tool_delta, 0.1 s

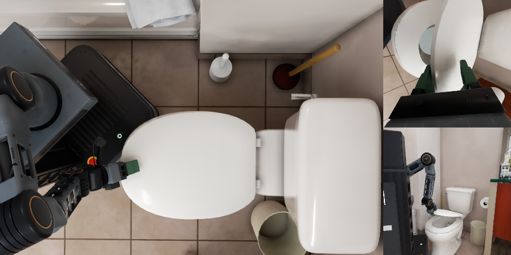R -220 1140 -129, 64 76 16, 74 -66 15, 53. Camera 1730, -2 100 0, 100 2 0

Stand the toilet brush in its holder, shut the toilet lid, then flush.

R502456527498500499499
